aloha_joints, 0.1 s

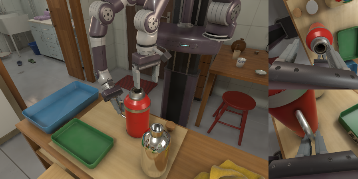R joints 13 65 35 76 94 48 5, 456 -111 96, 26 70 -66, 94 -35 0, 15. L joints -25 34 14 97 -1 36 -92, 437 17 296, 0 1 -100, 89 -45 -1, 74. Torso joints 905. Base. Camera 902 267 627, -68 -45 -57, -54 84 -2
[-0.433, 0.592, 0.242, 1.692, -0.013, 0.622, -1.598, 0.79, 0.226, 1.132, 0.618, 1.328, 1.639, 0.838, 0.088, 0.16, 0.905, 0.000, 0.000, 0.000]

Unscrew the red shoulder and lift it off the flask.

[-0.449, 0.626, 0.235, 1.643, 0.001, 0.637, -2.081, 0.79, 0.228, 1.132, 0.617, 1.328, 1.635, 0.838, 0.091, 0.00, 0.905, 0.000, 0.000, 0.000]
